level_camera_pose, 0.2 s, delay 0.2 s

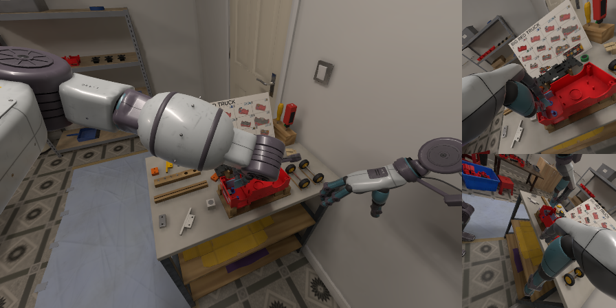R 369 503 330, 0 100 -1, -95 0 31, 119, tips 21 -14 152, 30 130 154, 6 130 154. L 38 483 428, -2 100 7, 40 8 -91, 0, tips 22 -49 153, 34 -67 154, 9 -66 155. Base. Camera 662, 0 66 76, 100 0 0
R592626333500600499405500531119t500500500i500500500m500500500 L510621357498600507540508409000t500500500i500500500m500500500 B500500500

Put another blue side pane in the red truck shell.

R592625333500600500405500531119 L512628356498600508539508408001t502485494i498507497m499509496
